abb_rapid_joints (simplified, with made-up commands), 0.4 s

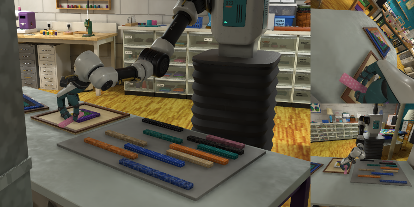R joints 40 13 54 -28 -100 82, 507 -455 899, -15 2 -99, -13 -99 0, 18, tips 15 29 124, 23 62 126, 6 63 125, -10 41 58, -22 41 53. Torso joints 399. Base. Camera 1583 350 1316, -88 -39 -27, -41 91 0
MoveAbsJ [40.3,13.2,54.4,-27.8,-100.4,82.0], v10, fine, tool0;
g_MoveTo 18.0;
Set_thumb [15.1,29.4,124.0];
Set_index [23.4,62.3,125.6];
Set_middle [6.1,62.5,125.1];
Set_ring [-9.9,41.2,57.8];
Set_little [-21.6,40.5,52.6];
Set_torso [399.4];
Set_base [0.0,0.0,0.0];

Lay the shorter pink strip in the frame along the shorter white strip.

MoveAbsJ [26.3,25.2,74.8,-12.1,-106.2,84.2], v300, fine, tool0;
g_MoveTo 3.1;
Set_thumb [16.0,36.6,122.4];
Set_index [22.8,58.2,124.6];
Set_middle [6.0,59.6,124.0];
Set_ring [-10.0,40.9,58.1];
Set_little [-21.3,40.7,52.6];
